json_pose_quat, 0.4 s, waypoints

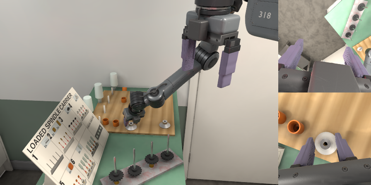R 279 -533 45, -8 -49 -87, -99 17 0, 47. L 392 -3 538, 0 0 -100, 0 -100 0, 94. Base. Camera 757 310 738, -47 -74 -47, -84 54 -1
{"right": {"position": [0.279, -0.533, 0.045], "rotation": [0.197, 0.623, -0.739, 0.167], "gripper": 0.047}, "left": {"position": [0.392, -0.003, 0.538], "rotation": [0.000, -1.000, 0.000, 0.000], "gripper": 0.094}, "base": [0.000, 0.000, 0.000]}

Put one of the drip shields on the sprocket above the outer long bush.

{"right": {"position": [0.278, -0.533, 0.046], "rotation": [0.197, 0.624, -0.737, 0.169], "gripper": 0.015}}
